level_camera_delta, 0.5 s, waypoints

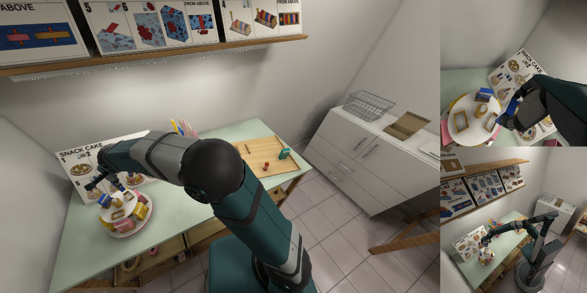R -426 532 306, -8 99 -11, -81 0 58, 22, tips 15 20 124, 15 71 125, 7 44 67. Base. Head -3 46. Camera 784, 0 72 69, 100 0 0

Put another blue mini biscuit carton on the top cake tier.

R497554499500499499485t500505499i500495499m500500500 B500500500 E501500
